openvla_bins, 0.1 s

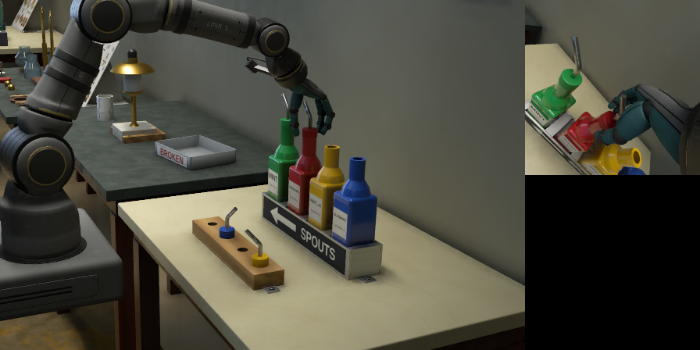R 92 -91 1524, -2 96 29, 86 -13 49, 44, tips 13 11 105, 18 67 105, 3 68 106. Base. Camera 576, 2 -96 -29

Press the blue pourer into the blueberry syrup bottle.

128 121 126 128 129 128 142 128 128 128 128 128 128 128 128 128 128 128 128
